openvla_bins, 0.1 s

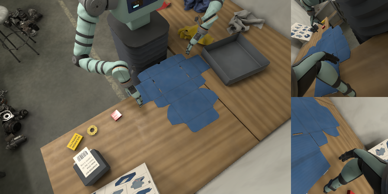R -52 9 906, -1 42 91, 61 72 -32, 79, tips 13 -6 104, 18 84 105, 3 87 105. L 303 -322 1065, 9 33 94, 66 -72 20, 81, tips 13 10 103, 18 -89 104, 4 -90 105. Base. Camera 1710, -6 -45 -89

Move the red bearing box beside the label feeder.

113 136 124 126 128 122 228 128 127 127 128 129 127 128 127 128 128 128 128 128 128 128 255 128 128 128 128 128 128 128 128 128 128 128 128
